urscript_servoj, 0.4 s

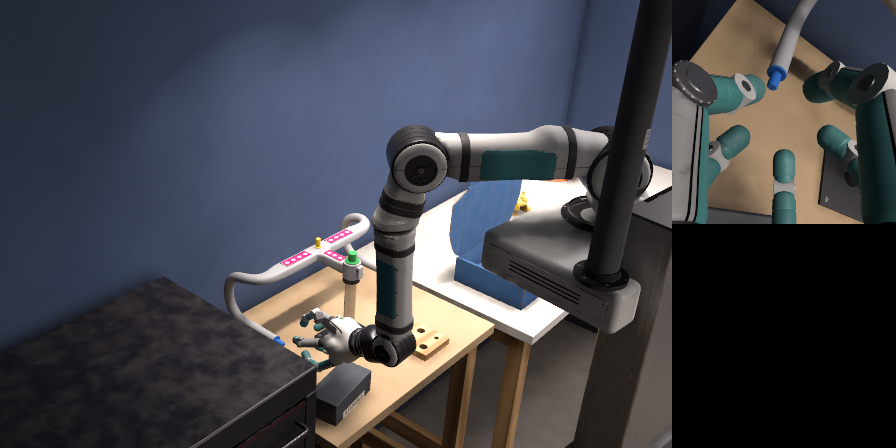R joints -52 82 102 45 -69 111, 516 316 138, 91 9 -41, -3 -96 -28, 52, tips 0 -34 147, 33 -11 146, 20 27 146, -20 28 147, -33 -11 146. Torso joints 970. Base. Camera -636 1321 1251, 65 -60 -47, -66 -75 4
servoj([-0.9069, 1.4321, 1.7734, 0.7833, -1.1976, 1.9398])
rq_move(171)
set_thumb([0.000, -0.034, 0.147])
set_index([0.033, -0.011, 0.146])
set_middle([0.020, 0.027, 0.146])
set_ring([-0.020, 0.028, 0.147])
set_little([-0.033, -0.011, 0.146])
set_torso([0.970])
set_base([0.000, 0.000, 0.0000])

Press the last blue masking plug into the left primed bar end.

servoj([-0.9618, 1.3462, 1.8942, 0.8299, -1.2199, 1.9697])
rq_move(170)
set_ring([-0.020, 0.027, 0.147])
set_base([0.000, 0.000, 0.0002])
